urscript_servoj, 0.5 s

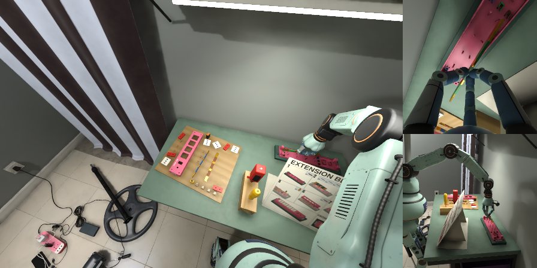R joints 18 56 74 3 43 155, 594 -196 102, 6 0 -100, -99 -9 -5, 1, tips 0 -11 146, 4 4 145, -7 5 145. Torso joints 319. Base. Camera 40 231 804, 58 17 -79, 29 -96 0
servoj([0.3193, 0.9702, 1.2945, 0.0527, 0.7549, 2.7008])
rq_move(253)
set_thumb([0.000, -0.011, 0.146])
set_index([0.004, 0.004, 0.145])
set_middle([-0.007, 0.005, 0.145])
set_torso([0.319])
set_base([0.000, 0.000, 0.0000])

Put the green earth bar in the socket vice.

servoj([0.3651, 1.0767, 1.1416, 0.0620, 0.7933, 2.7703])
rq_move(255)
set_thumb([0.000, -0.001, 0.141])
set_index([-0.007, -0.004, 0.138])
set_middle([0.003, -0.001, 0.138])
set_base([0.000, 0.000, 0.0001])
